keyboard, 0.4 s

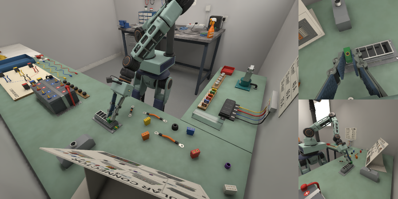R -213 485 487, -40 75 -53, -79 1 61, 18. Base. Camera 1406, -3 62 78, 100 4 0

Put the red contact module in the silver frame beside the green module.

> r7 z9
